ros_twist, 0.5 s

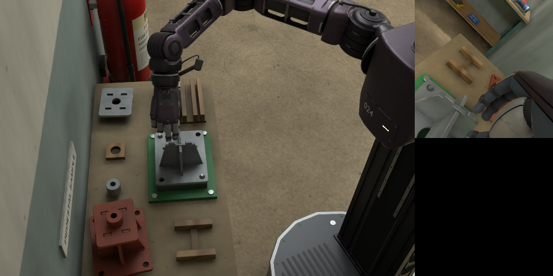R 526 -226 157, 2 -5 -100, 37 93 -4, 20, tips 13 23 104, 20 56 105, 5 56 105, -8 34 55, -18 33 50. Base. Camera 797 554 1088, -28 -59 -76, -91 41 1

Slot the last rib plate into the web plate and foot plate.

twist: {linear: {x: -0.050, y: -0.101, z: 0.002}, angular: {x: -0.06, y: -0.05, z: -0.69}}
gripper: {position: 0.020}
thumb: {thumb_x: 0.000, thumb_y: 0.000, thumb_z: 0.000}
index: {index_x: 0.000, index_y: 0.000, index_z: 0.000}
middle: {middle_x: 0.000, middle_y: 0.000, middle_z: 0.000}
ring: {ring_x: 0.000, ring_y: 0.000, ring_z: 0.000}
little: {little_x: 0.000, little_y: 0.000, little_z: 0.000}
cmd_vel: {linear: {x: 0.000, y: 0.000}, angular: {z: 0.000}}
